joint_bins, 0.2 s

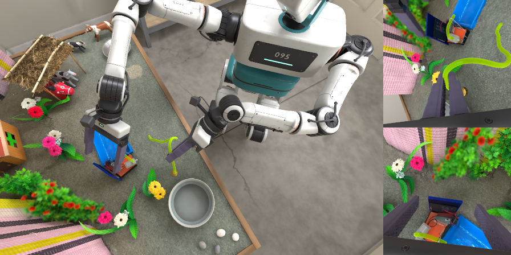R joints -37 126 28 84 -83 45 37, 634 -489 144, 62 -16 -77, -26 -97 -2, 110. L joints 85 -13 -72 68 -132 62 -20, 563 -274 142, 56 -56 -61, -75 -1 -67, 7. Torso joints 222. Camera 693 -171 782, -36 -10 -93, -27 96 1

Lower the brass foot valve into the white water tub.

128 128 128 128 128 128 128 219 139 132 143 122 146 134 106 0 128
